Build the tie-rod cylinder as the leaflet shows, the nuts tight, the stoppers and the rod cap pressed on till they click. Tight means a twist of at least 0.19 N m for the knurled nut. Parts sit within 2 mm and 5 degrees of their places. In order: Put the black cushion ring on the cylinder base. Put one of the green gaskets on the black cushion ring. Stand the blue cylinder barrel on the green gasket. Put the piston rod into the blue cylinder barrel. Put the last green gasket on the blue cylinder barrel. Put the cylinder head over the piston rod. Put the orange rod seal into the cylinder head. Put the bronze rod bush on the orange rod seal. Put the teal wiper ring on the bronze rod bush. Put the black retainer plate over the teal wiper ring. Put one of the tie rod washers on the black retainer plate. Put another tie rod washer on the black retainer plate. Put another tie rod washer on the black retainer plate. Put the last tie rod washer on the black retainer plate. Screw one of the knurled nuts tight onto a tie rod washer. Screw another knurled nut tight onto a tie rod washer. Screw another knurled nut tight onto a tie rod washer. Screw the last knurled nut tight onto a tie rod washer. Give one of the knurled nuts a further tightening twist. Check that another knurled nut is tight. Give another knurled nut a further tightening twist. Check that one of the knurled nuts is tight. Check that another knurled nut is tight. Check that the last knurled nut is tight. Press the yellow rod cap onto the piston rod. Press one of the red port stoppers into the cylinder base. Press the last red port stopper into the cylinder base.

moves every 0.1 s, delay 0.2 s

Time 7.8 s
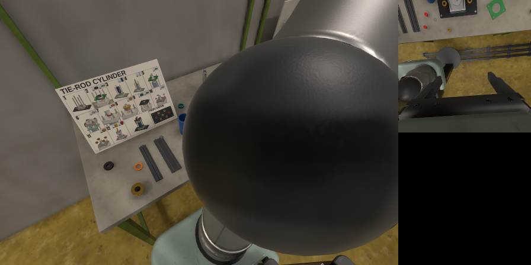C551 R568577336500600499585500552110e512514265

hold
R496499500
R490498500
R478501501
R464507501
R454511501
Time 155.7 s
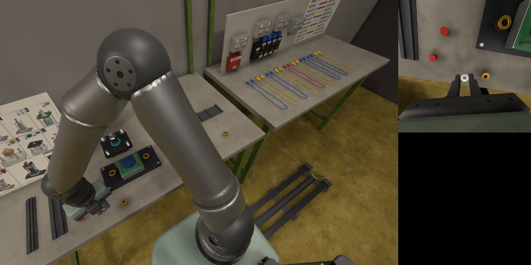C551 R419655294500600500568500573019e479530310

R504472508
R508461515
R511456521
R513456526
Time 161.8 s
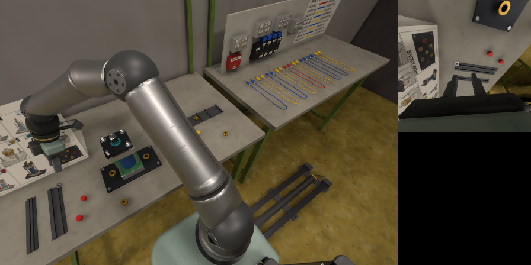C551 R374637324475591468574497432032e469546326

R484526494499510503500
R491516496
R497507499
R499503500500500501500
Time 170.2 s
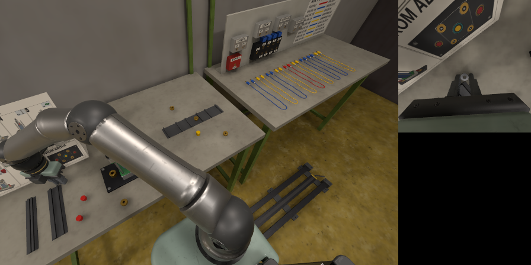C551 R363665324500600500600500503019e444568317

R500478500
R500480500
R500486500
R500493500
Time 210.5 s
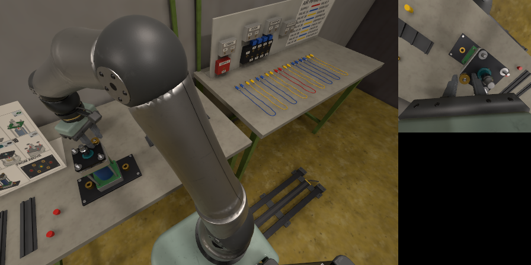C551 R413617339500600500472500404032e486523298

R500493500
R501485501
R502473504500495500500
R504465510500489500500
R508466519500481500500
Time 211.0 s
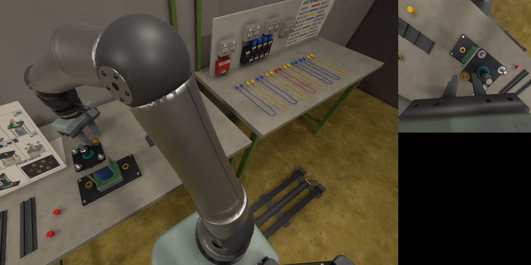C551 R414613340500600500473500404032e487522298

R511474527500473500500
R513485533500469499500
R515494536500468499507e504504518
R515501536500468500500
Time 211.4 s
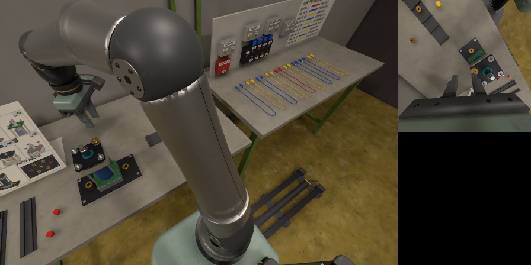C551 R418599349500600500506500400032e491521298

R516505537500468500500
R514509535500468500500
R514511535500468500500
R515514535501468500500
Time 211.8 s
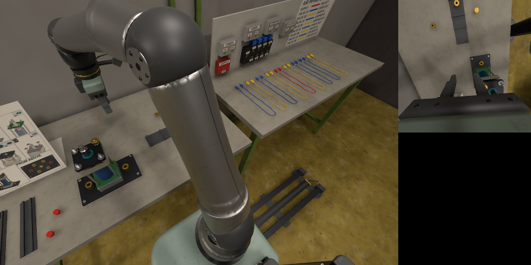C551 R424600365500600500552500415039e492523306

R514516534501468500500
R513517532500468500500
R513519533500468500500
R514520532500468500500
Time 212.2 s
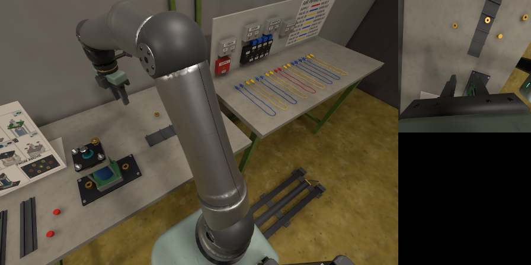C551 R431607380500600500586500449039e493527316

R513521530501468500500
R512523529501468500500
R511525529500468500500e507518527
R512526528500468500500
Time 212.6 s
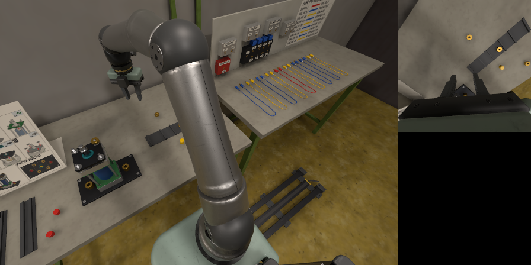C551 R437616394500600500600500496039e494533326

R512527527501468500500
R510529524501467500500
R509531524500468500500
R509532521500468500500
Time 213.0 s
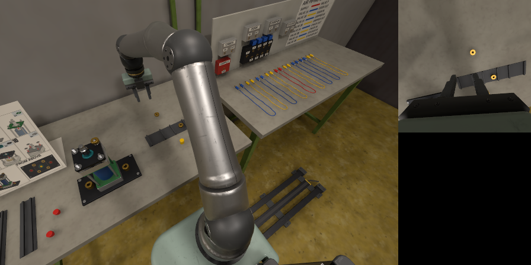C551 R442627406500600500590500544039e497541338

R508534519501469500500
R506537515501473500500
R504538512500479500500
R503530507500488500500
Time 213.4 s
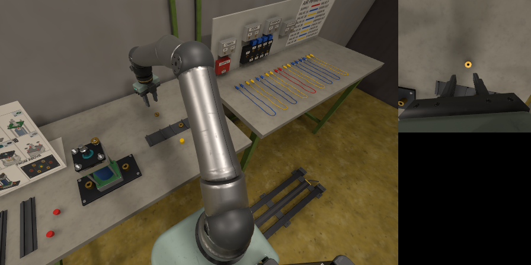C551 R445642415500600500560500580039e499550348

R501519502500495500500
R500508500
R500503500
hold
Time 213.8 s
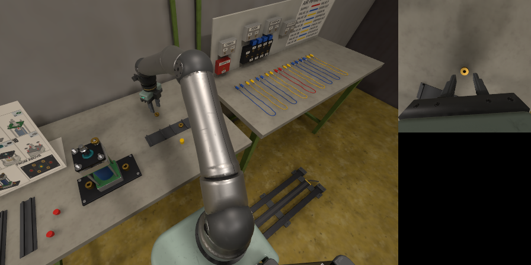C551 R446653417500600500546500589039e499558353

hold
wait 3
R500505500
R499512500
R499518500
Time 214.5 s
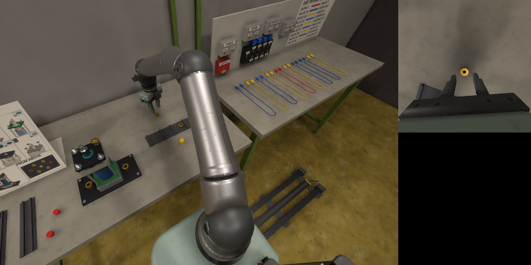C551 R446654417500600500546500589039e499558353

R499520500e500510506
R500516500e501508505
R501511500e500505503
R500505500e500502501
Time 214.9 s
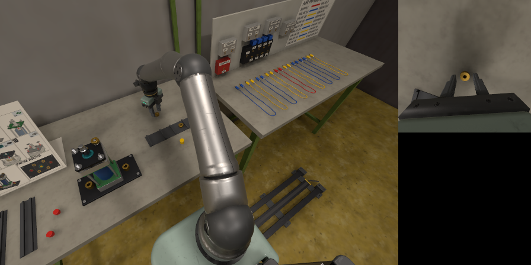C551 R446662417500600499546500589039e498562355

R500503500
hold
hold
R500499500500500500461
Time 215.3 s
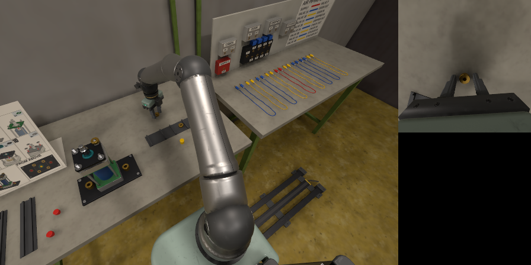C551 R446664417500600500546500589039e498563356

hold
hold
hold
hold
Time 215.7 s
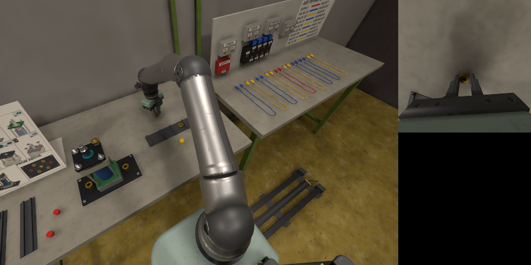C551 R446664417500600500546500589023e498563356

R500496500
R500491500
R500483500
R500478500
R500480500
R500486500
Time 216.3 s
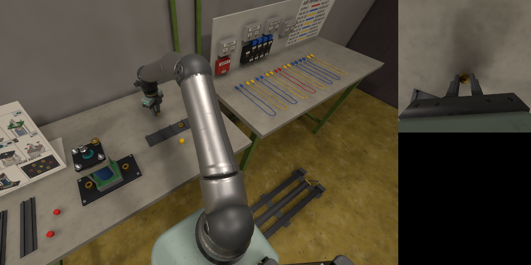C551 R446660417500600500546500589023e499561355

R500493500
hold
hold
hold
